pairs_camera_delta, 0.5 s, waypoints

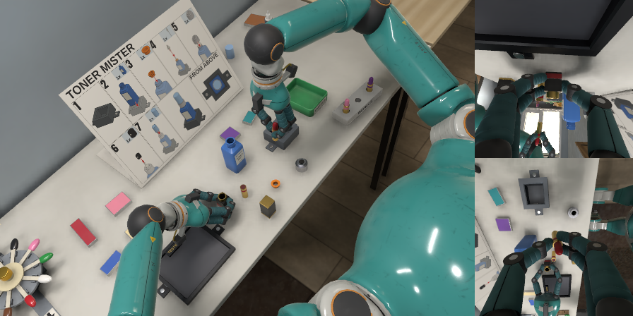R 81 -70 926, 14 57 81, 76 46 -46, 4, tips 0 -9 145, 12 12 146, -12 13 147. L -40 104 977, 57 -9 82, -75 -47 47, 18, tips 0 17 145, 12 -19 146, -12 -18 146. Base. Camera 1665, -14 -58 -81

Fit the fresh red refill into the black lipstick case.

R: position x=-124 y=+98 z=-32 rotation rx=-0.2 ry=+0.1 rz=+0.6 grip=-4 thumb thumb_x=+0 thumb_y=+7 thumb_z=-3 index index_x=+0 index_y=-5 index_z=-2 middle middle_x=+0 middle_y=-6 middle_z=-2 | L: position x=+0 y=+0 z=+1 rotation rx=+0.0 ry=+0.0 rz=+0.0 grip=-15 thumb thumb_x=+0 thumb_y=-32 thumb_z=-17 index index_x=+0 index_y=+28 index_z=-14 middle middle_x=+0 middle_y=+27 middle_z=-13 | base forward=+0 left=+0 turn_left=+0.0
